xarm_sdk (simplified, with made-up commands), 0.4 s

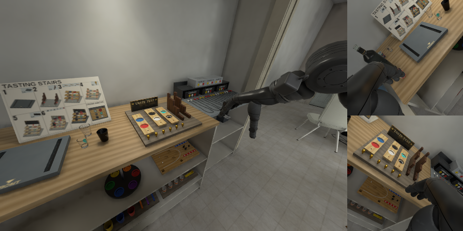R 400 -299 235, 9 2 -100, 96 26 9, 96, tips 15 -12 123, 21 106 124, 4 106 125, -13 107 122, -28 104 102. L 164 585 281, 0 -1 -100, -100 0 0, 96, tips 15 12 123, 21 -106 124, 4 -106 125, -13 -107 122, -28 -104 102. Base. Head -14 23. Camera 145 -18 438, 84 -23 -50, -24 -97 3
right.set_servo_cartesian([400.4, -299.1, 235.0, 174.9, 0.1, 105.4])
right.set_gripper_position(850)
right.move_thumb(15.0, -12.1, 123.1)
right.move_index(21.1, 105.7, 124.2)
right.move_middle(4.0, 106.3, 125.3)
right.move_ring(-12.5, 106.7, 121.6)
right.move_little(-28.1, 104.4, 102.2)
left.set_servo_cartesian([164.3, 584.9, 280.6, -179.9, -0.3, -89.9])
left.set_gripper_position(850)
left.move_thumb(15.0, 12.0, 123.1)
left.move_index(21.1, -105.6, 124.2)
left.move_middle(4.0, -106.2, 125.3)
left.move_ring(-12.6, -106.9, 121.5)
left.move_little(-28.2, -104.3, 102.2)
base.move(0.0, 0.0, 0.0)
head.move(-14.2, 22.9)

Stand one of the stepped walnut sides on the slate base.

right.set_servo_cartesian([401.5, -302.0, 233.8, 174.9, -0.2, 105.3])
right.move_thumb(14.9, -12.0, 123.1)
left.set_servo_cartesian([165.5, 581.9, 281.8, -179.9, -0.2, -90.0])
base.move(23.2, -56.1, -1.2)
